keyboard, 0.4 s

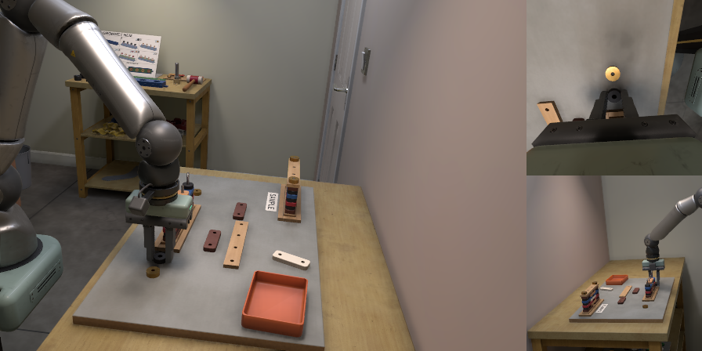R -158 465 704, 0 100 0, -100 0 8, 25. Base. Camera 501, 3 38 93, 100 -8 0

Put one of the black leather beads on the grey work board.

> f5 z12
